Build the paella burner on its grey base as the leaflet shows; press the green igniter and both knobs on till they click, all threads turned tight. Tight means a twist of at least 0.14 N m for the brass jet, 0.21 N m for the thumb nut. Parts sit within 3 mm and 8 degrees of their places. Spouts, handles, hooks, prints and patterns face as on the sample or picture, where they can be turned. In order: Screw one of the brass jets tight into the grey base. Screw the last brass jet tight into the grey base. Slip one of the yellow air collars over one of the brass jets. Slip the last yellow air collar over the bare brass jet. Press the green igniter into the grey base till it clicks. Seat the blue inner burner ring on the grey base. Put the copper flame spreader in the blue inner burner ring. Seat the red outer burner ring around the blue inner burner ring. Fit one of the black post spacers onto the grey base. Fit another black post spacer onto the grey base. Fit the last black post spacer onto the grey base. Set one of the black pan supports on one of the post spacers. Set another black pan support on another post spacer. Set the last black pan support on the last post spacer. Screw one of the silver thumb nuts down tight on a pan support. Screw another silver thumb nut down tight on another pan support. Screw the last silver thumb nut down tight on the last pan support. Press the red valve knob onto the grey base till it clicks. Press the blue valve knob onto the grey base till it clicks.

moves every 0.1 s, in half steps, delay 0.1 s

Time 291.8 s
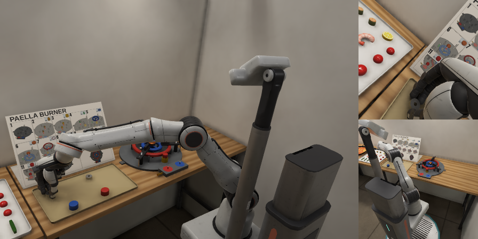C523 R395682473500600500424500565020t522546678i534587679m509586679r486558593l469556585e525602469

Rt500509496i499495498m499496497r500500499l501500498
Rt501517494i499492497m499492496r500500496l501501496
Rt501522493i498490497m499490496
Ri498491497m500491496r500500496l501501496
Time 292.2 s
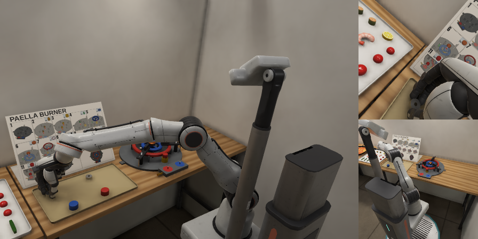C523 R395683473500600500424500565017t522547676i534586678m509584678r486558591l470556582e525602469

Rr500500496l501501497
Rr500500496l501501497
Rr500501496l500501497
R502500500r500501496l500500497
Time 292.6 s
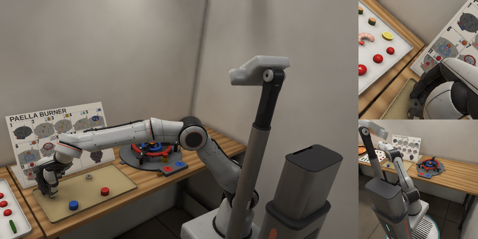C523 R395683473500600500424500565017t522547676i534586678m509584678r486558586l470558578e525602469

R502490500r499501496l500500497
R502474500r499501496l500501497
R502448500
R504426502
